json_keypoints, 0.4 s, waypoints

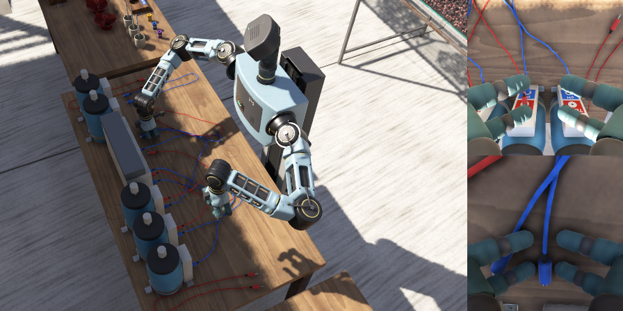R 433 -319 -8, 0 0 -100, -10 99 0, 20, tips 19 -18 108, 19 18 108, -19 18 108, -19 -18 108. L 382 290 242, 0 0 -100, 0 100 0, 26, tips 19 21 109, 19 -21 109, -19 -21 109, -19 21 109. Base. Camera 748 1001 1626, -30 -52 -80, -89 45 5
{"right": {"points": [433.4, -318.2, 111.8, 435.3, -338.4, -8.1, 431.3, -298.8, -8.2], "thumb": [18.6, -17.9, 108.3], "index": [18.6, 18.1, 108.2], "middle": [-18.6, 17.8, 108.2], "ring": [-18.6, -18.2, 108.2]}, "left": {"points": [381.5, 290.0, 362.4, 381.6, 312.7, 242.4, 381.6, 266.8, 242.5], "thumb": [18.6, 20.9, 109.3], "index": [18.6, -21.2, 109.2], "middle": [-18.6, -21.2, 109.4], "ring": [-18.6, 21.2, 109.3]}, "base": [0.0, 0.0, 0.000]}

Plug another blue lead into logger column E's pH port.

{"right": {"points": [433.4, -318.9, 108.7, 434.4, -332.2, -11.3, 431.8, -305.9, -11.3], "thumb": [18.6, -10.3, 109.6], "index": [18.6, 11.3, 109.5], "middle": [-18.6, 11.1, 109.5], "ring": [-18.6, -11.4, 109.5]}, "left": {"points": [382.0, 289.9, 362.5, 382.1, 312.5, 242.5, 382.0, 266.5, 242.6], "thumb": [18.6, 21.2, 109.4], "index": [18.6, -21.6, 109.1], "middle": [-18.6, -21.1, 109.5], "ring": [-18.6, 21.3, 109.4]}, "base": [0.1, 0.0, 0.000]}
